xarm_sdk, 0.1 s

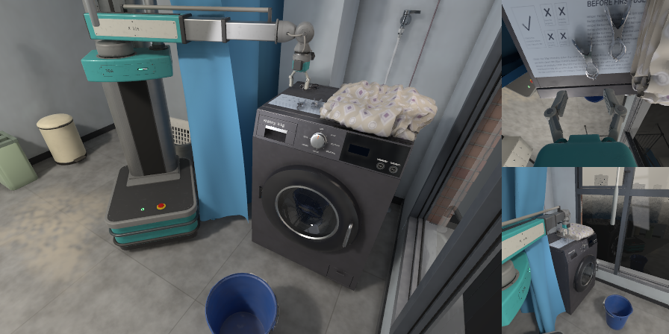R 374 713 946, 0 0 -100, 71 70 0, 53. Camera 1363 264 1292, -79 20 -57, 24 97 1
arm.set_servo_cartesian([373.9, 712.7, 946.3, 180.0, 0.3, 134.6])
arm.set_gripper_position(641)

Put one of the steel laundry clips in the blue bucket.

arm.set_servo_cartesian([373.9, 712.7, 919.6, 180.0, 0.3, 134.6])
